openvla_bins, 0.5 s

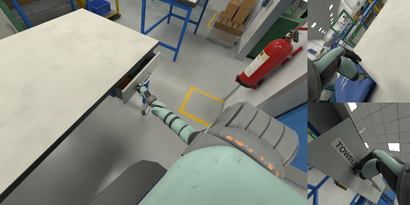R -105 -89 792, -60 -32 73, -21 -82 -53, 0, tips 11 31 103, 18 37 104, 3 40 104. L -560 164 178, -23 43 87, 64 74 -19, 38, tips 13 -14 104, 18 -64 105, 4 -65 105. Base. Head -43 49. Camera 1308, 12 -55 -83

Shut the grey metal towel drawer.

101 114 134 128 128 128 0 127 127 128 128 128 128 128 128 128 128 128 128 128 128 128 122 128 128 128 128 128 128 128 128 128 128 128 128 128 128
